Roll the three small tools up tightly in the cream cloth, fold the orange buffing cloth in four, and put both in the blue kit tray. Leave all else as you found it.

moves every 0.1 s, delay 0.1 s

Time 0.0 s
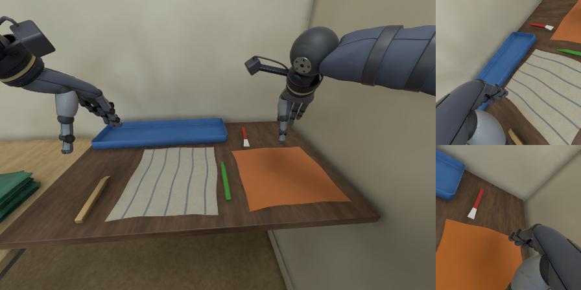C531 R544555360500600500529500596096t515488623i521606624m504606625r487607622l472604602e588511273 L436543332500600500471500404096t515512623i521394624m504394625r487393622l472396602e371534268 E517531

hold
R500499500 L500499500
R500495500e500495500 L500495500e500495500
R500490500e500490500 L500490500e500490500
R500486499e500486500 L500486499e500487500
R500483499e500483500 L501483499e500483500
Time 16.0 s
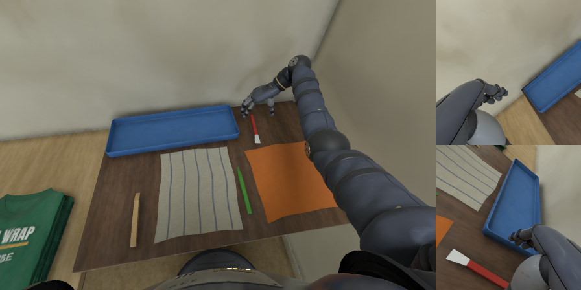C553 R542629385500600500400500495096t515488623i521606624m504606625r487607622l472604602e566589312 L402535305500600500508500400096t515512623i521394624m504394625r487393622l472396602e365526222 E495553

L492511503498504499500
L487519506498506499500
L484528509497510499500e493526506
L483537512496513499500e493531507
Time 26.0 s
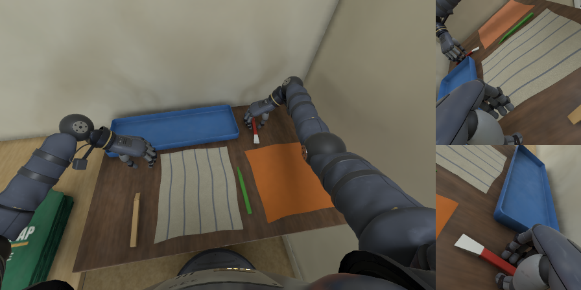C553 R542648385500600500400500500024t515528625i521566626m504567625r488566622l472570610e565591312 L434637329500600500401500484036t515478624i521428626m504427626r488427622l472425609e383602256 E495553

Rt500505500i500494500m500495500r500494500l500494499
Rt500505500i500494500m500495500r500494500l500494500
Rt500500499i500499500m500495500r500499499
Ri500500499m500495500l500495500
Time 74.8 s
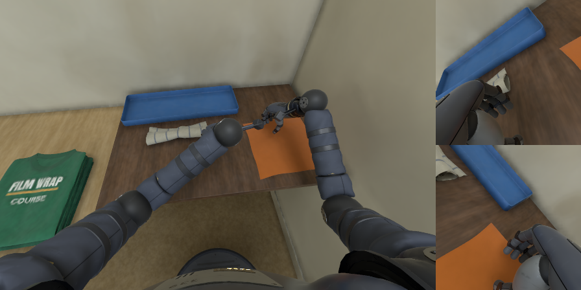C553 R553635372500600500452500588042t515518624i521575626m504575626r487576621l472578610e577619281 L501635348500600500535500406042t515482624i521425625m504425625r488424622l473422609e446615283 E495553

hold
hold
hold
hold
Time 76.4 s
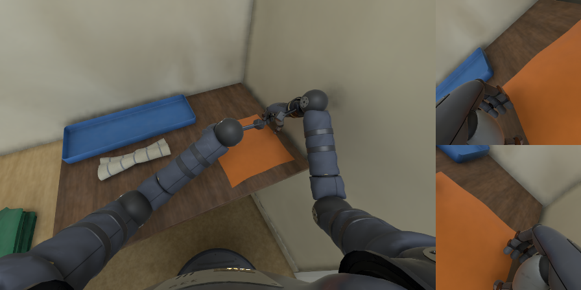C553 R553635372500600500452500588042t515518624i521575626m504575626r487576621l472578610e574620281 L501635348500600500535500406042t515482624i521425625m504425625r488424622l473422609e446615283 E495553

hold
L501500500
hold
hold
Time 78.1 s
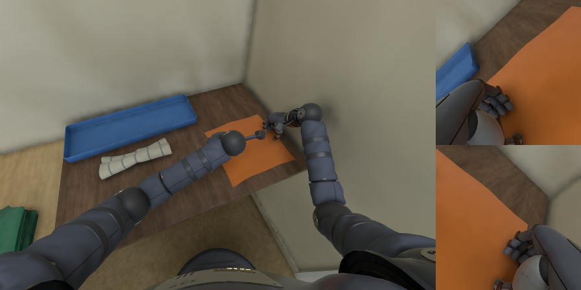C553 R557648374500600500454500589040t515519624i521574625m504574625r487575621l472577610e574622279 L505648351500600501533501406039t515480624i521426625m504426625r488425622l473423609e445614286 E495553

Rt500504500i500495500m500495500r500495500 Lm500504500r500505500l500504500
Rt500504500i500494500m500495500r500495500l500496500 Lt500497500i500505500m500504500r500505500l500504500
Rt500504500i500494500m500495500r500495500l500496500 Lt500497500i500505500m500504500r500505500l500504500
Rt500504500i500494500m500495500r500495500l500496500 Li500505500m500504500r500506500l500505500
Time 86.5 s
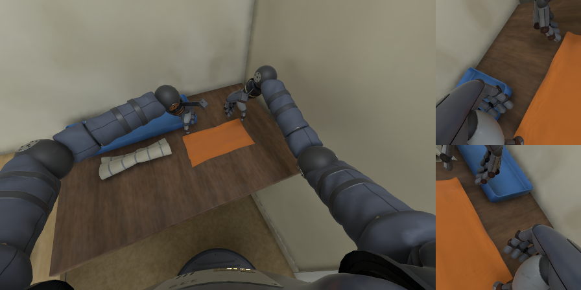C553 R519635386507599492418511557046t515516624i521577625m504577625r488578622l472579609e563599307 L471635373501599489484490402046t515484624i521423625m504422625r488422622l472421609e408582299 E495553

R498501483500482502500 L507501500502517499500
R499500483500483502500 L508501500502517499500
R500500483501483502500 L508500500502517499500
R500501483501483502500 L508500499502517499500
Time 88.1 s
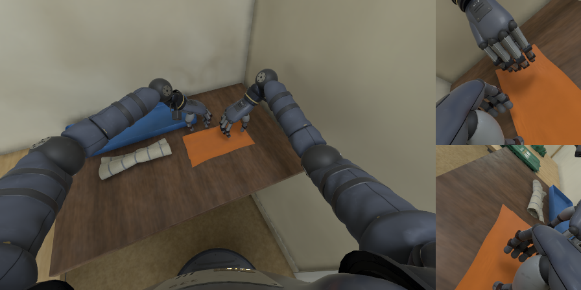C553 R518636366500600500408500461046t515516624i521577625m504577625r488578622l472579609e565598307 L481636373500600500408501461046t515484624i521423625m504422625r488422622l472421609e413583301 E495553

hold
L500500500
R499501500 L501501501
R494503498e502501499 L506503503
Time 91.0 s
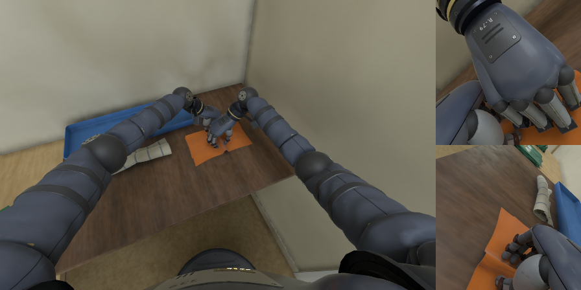C553 R503648360500600500407500463024t515526625i521564626m504565625r488560622l472563609e562602305 L495648380501600501407501463024t515474624i521436625m504434625r488440622l472435609e435586306 E495553

Rt500506500i500494500m500496500r500494500l501495500 Lt500495500i500505500m500504500r500506499l500506500
Rt501506500i500494500m500496501l501495500 Lt500495500i500505500m500504500r500506499l500506500
Rt501507500i500494500m500496501r500495500l500495500 Lt500495500i500505500m500504500r500506500l500506500
Rt501507499i500493499m500495500r500494500l500495500 Lt500495500i500505500m500504500r500505500l500506500
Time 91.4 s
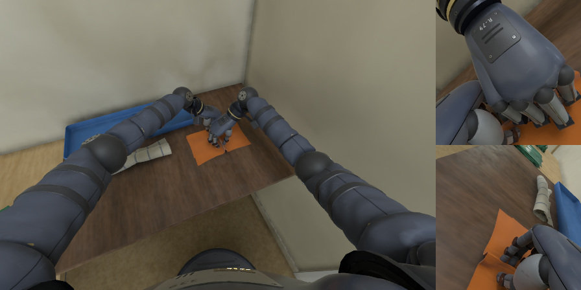C553 R503648360500600500407500463013t515531625i521558626m504560626r488553622l473556609e562602305 L495648380501600501407501463013t515469624i521442625m504439625r488447621l472442609e435586306 E495553

Rt500508499i500493499m500494499l500495500 Lt500495500i500505500m500504500r500505500l500506500
Rt500508499i500493499m500494499r500496500l500495500 Lt500494500i500505500m500504500l500506500
Rt501502499i500494499m500495500 Lt500494499i500506499m500504500
Ri500494498m500495500 Lt499493499i500506498m500504500
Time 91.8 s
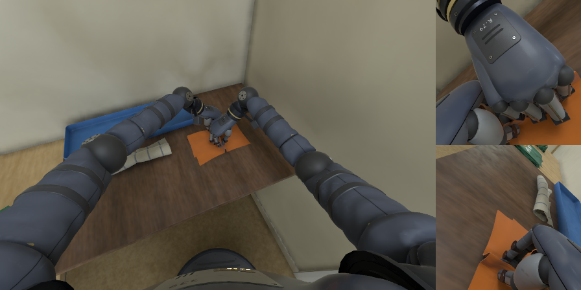C553 R503648360500600501407500463003t514535625i521552626m504553625r487548622l472550609e562602305 L495648380501600501407501463005t516465625i521447626m504444625r487452622l472450610e435586306 E495553

Rt501502499m500495500 Lt499497499i500502499m500505500
Rt501504499i500498499m500499499 Lm500505500
Rt501512497i499495498m501499499 Lm500506500
Rt502519494i499491497m501497498 Lm500506500
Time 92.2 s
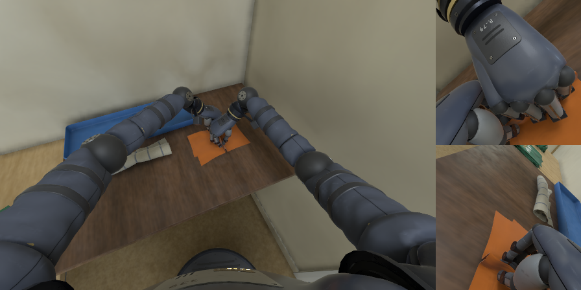C553 R503648360500600500407500463002t514533625i522550625m504550625r488547622l472549609e562602305 L496648380501600501407501463002t515465625i521447626m504448626r488453622l472451610e435586306 E495553

Rt503523491i498488495m501495497 Lt500490497i499505498m500502498
Rt503523492 Lt501481494i499509497m500503497
Lt502476491i499512495m500504496
hold
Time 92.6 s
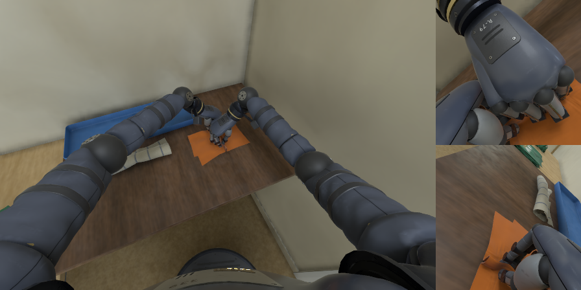C553 R503648360500600500407500463000t513536624i520551626m505551625r488547622l472549609e562602305 L496648380501600501407501463000t515464625i521448626m504449626r488453622l472451610e435586306 E495553

Ri500487495
Lm501506497
hold
R501503500i499487495
R501499500 L499499500
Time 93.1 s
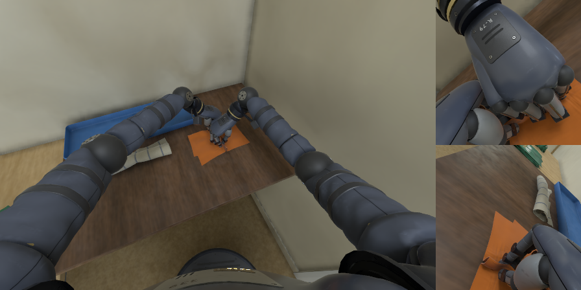C553 R503648360500600501407500463000t514536625i521550626m505551625r488547622l472549609e562602305 L495648380501600500407501463000t516463624i522448626m504448625r488453622l472451610e435586306 E495553

R501493500 L499493500
R501486500 L499485501
R500480500 L499479500
R500478499 L499479499
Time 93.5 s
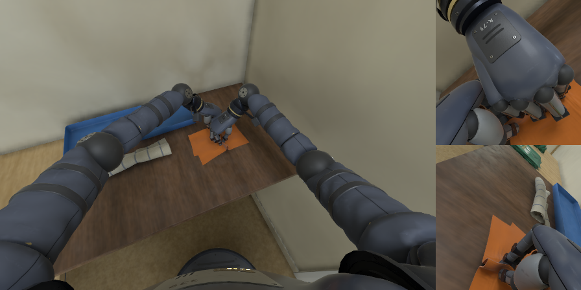C553 R503644360500600500407500463000t513536625i520550625m505551625r487548622l472549609e563602305 L495643380500600500407501463000t516463624i522448626m504448625r488453622l472451610e433585306 E495553

R500480499 L500481500
R500487500 L500486501
R501495500 L500494500
R501499500
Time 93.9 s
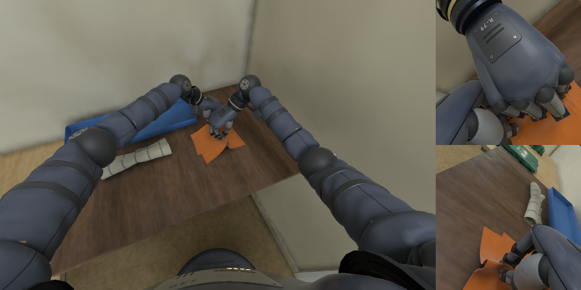C553 R503637360500600500407500463000t513536625i520550625m505551625r487548622l472549609e563600306 L495636380500600500407500463000t516463624i522448626m504448625r488453622l472451610e430582307 E495553

hold
hold
R500489499502500501500 L500490500502500501500e494493502
R500478499504500502500 L500478499503500502500e488488502
R501471499504500502500 L500470499504500502500e487486502
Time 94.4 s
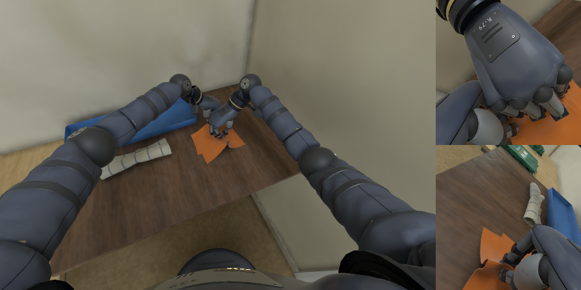C553 R503635360500600501407500463000t513536625i520550625m505551625r487548622l472549609e564599306 L495635380500600501407500463000t516463624i522448626m504448625r488453622l472451610e429580307 E495553

R500467499504500501500r500499499 L500467499504500501500e488485502
R500463499504500501500 L500463499504500501500
R500461499504500502500 L500462499504500502500
R500464499504500502500 L500464499504500502500
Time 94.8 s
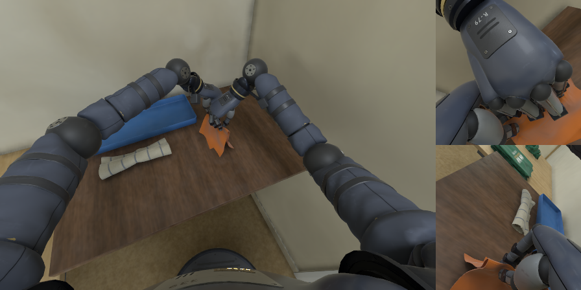C553 R503620360497600508407500463000t513536625i520550625m505551625r487548622l472549609e567597308 L495620380498600508407501463000t516463624i522448626m504448625r488453622l472451610e424574308 E495553

R501468499504500502500 L500468500504500502500
R501474499504500502500 L500474500504500502500
R500479499504500501500 L500480499504500502500
R500488499 L500488500
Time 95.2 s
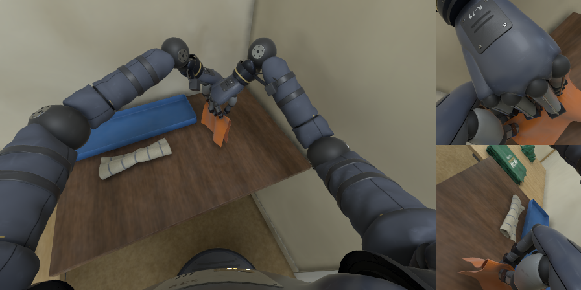C553 R503606360494599515407500463000t513536625i520550625m505551625r487548622l472549609e568593310 L495606380494599514407500463000t516463624i522448626m504448625r488453622l472451610e421567309 E495553

hold
L500500500
hold
hold
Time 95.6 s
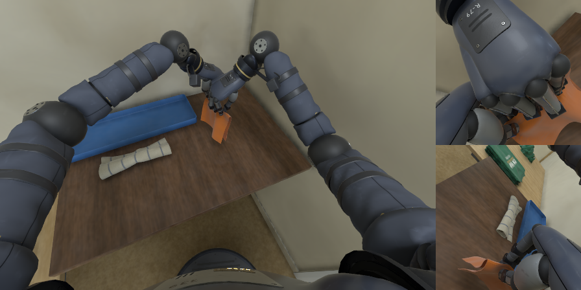C553 R503603360494598516407501463000t513536625i520550625m505551625r487548622l472549609e569592310 L495603380494599516407500463000t516463624i522448626m504448625r488453622l472451610e421565309 E495553

hold
hold
hold
R500500500
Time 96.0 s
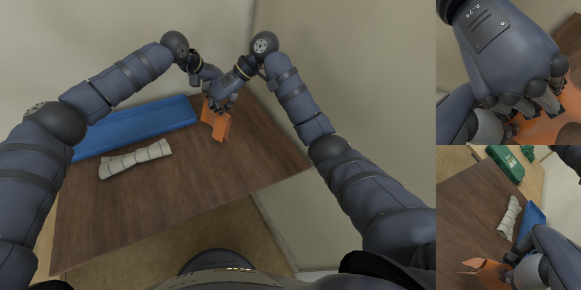C553 R503603360494599516407500463000t513536625i520550625m505551625r487548622l472549609e569592310 L495603380494599516407500463000t516463624i522448626m504448625r488453622l472451610e421566309 E495553

hold
hold
hold
hold
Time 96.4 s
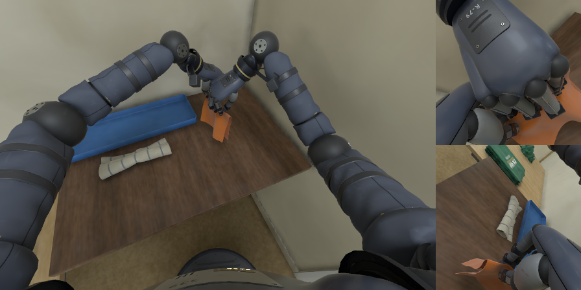C553 R503603360494599516407500463000t513536625i520550625m505551625r487548622l472549609e568592310 L495603380494599516407500463000t516463624i522448626m504448625r488453622l472451610e421566309 E495553

hold
hold
hold
hold
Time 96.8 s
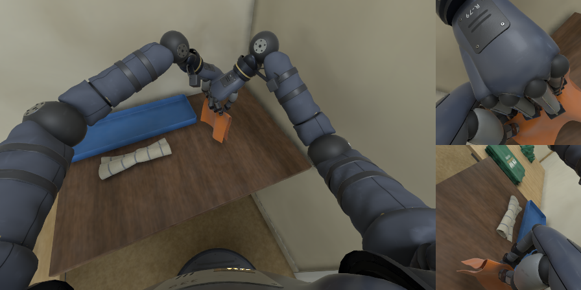C553 R503603360494599516407500463000t513536625i520550625m505551625r487548622l472549609e568592310 L495603380494599516407500463000t516463624i522448626m504448625r488453622l472451610e421566309 E495553

hold
hold
hold
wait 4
B504500503
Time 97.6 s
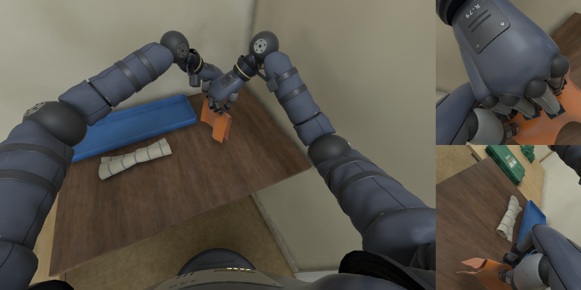C553 R503603360494599516407500463000t513536625i520550625m505551625r487548622l472549609e568592310 L495603380494599516407500463000t516463624i522448626m504448625r488453622l472451610e421566309 E495553

B516500511
B530501521
B542501528
R497504506499500500500 L496505507 B550501531
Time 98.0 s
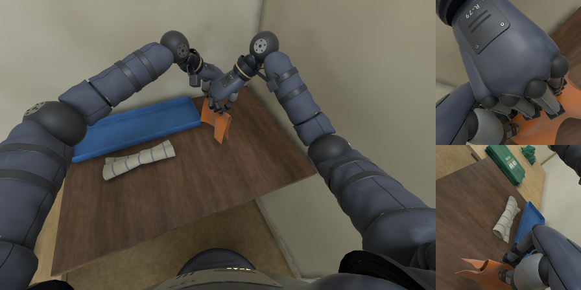C553 R503602361494598517407500463000t513536625i520550625m505551625r487548622l472549609e568592313 L495602380493598517407500463000t516463624i522448626m504448625r488453622l472451610e420566311 E495553

B552501532
B547501532
L500498497501500500500 B538501528
B526500519
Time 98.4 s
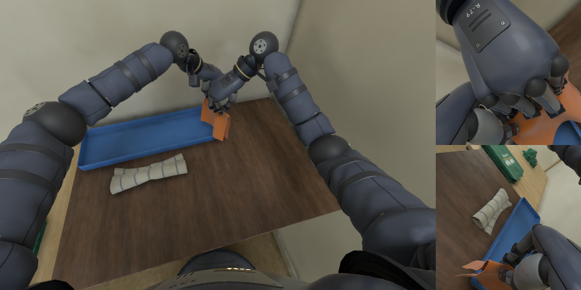C554 R503604360494599516407500463000t513536625i520550625m505551625r487548622l472549609e568592309 L495603379494599515407500463000t516463624i522448626m504448625r488453622l472451610e420565308 E495553

R501497496 L501497496 B512500508
hold
hold
hold
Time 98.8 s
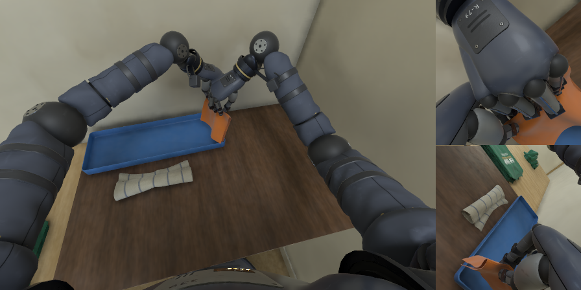C554 R503603360494599516407500463000t513536625i520550625m505551625r487548622l472549609e569592309 L495603379494599516407500463000t516463624i522448626m504448625r488453622l472451610e421566308 E495553

hold
hold
L499501501
hold
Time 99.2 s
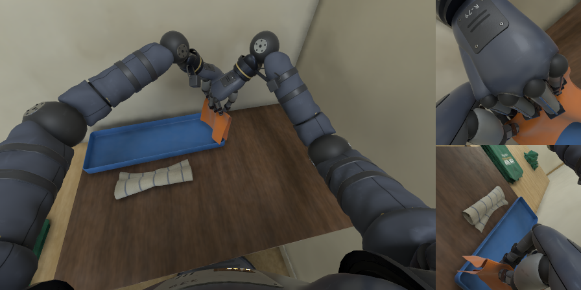C553 R503603360494599516407500463000t513536625i520550625m505551625r487548622l472549609e569592310 L495603380494598516407500463000t516463624i522448626m504448625r488453622l472451610e421566309 E495553

hold
hold
hold
hold
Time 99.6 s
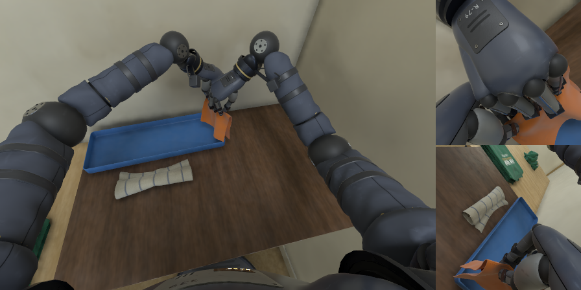C553 R503603360494598516407500463000t513536625i520550625m505551625r487548622l472549609e568592311 L495603380494598516407500463000t516463624i522448626m504448625r488453622l472451610e420566309 E495553

hold
hold
hold
hold
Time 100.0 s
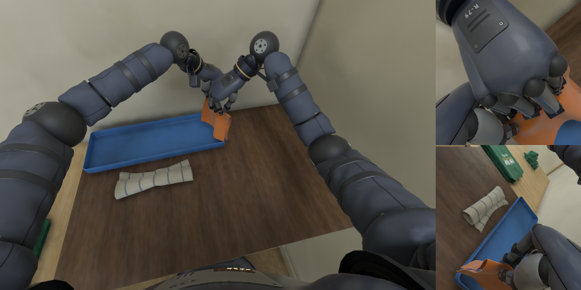C553 R503603360494599516407500463000t513536625i520550625m505551625r487548622l472549609e568592310 L495603380494598516407500463000t516463624i522448626m504448625r488453622l472451610e420566309 E495553

hold
R500500500
hold
hold
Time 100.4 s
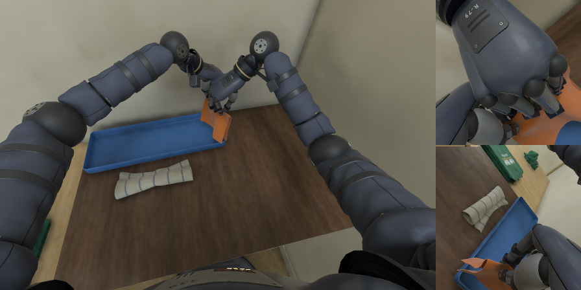C553 R503603360494599516407500463000t513536625i520550625m505551625r487548622l472549609e569592310 L495603380494598516407500463000t516463624i522448626m504448625r488453622l472451610e420566309 E495553

hold
hold
hold
hold
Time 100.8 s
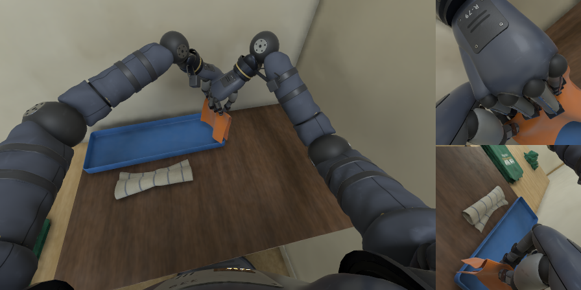C553 R503603360494599516407500463000t513536625i520550625m505551625r487548622l472549609e568592310 L495603380494598516407500463000t516463624i522448626m504448625r488453622l472451610e420566309 E495553

hold
hold
hold
hold
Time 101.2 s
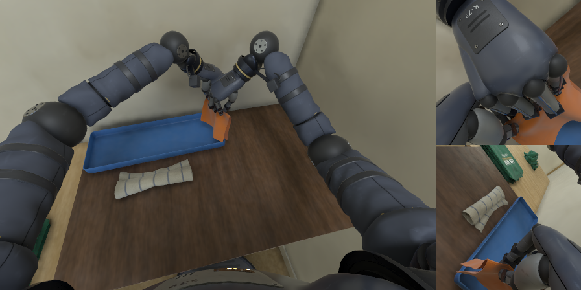C553 R503603360494599516407500463000t513536625i520550625m505551625r487548622l472549609e568592310 L495603380494598516407500463000t516463624i522448626m504448625r488453622l472451610e420566309 E495553

hold
hold
hold
hold
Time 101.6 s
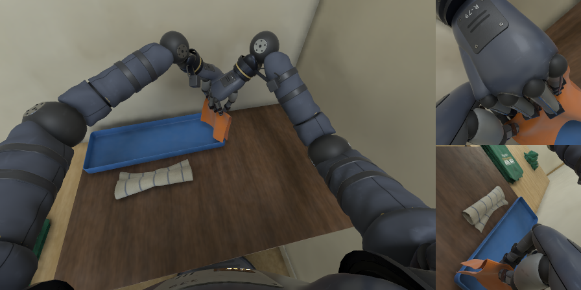C553 R503603360494599516407500463000t513536625i520550625m505551625r487548622l472549609e568592310 L495603380494598516407500463000t516463624i522448626m504448625r488453622l472451610e420566309 E495553

hold
hold
hold
R498501506500502500500 L499501507500502500500
